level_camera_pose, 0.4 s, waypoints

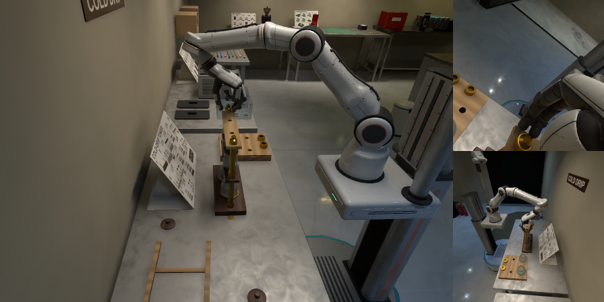R 19 485 1151, -1 100 0, 100 1 7, 35, tips 21 38 177, 34 95 178, 9 95 177, -14 57 92, -31 55 84. Base. Camera 840, 2 53 85, 100 -3 0
R505621538499600500600501507035t500500500i500500500m500500500r500500500l500500500 B500500500

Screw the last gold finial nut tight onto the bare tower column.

R505621537500600500574500567037t500499500r500500503l501500499
